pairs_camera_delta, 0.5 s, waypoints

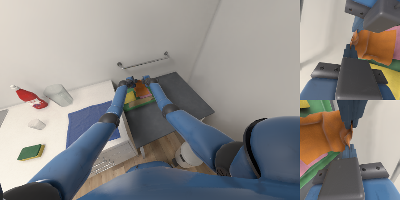R -64 -198 978, -39 -29 88, -21 -90 -39, 3. L -135 -183 945, 28 -33 90, 25 93 26, 3. Base. Head -10 52. Camera 1565, 0 -61 -79

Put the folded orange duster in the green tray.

R: position x=+2 y=+15 z=+20 rotation rx=+0.1 ry=+0.4 rz=+0.0 grip=-3 | L: position x=-2 y=+15 z=+18 rotation rx=+0.3 ry=+0.0 rz=-0.2 grip=-3 | base forward=+0 left=+0 turn_left=+0.0
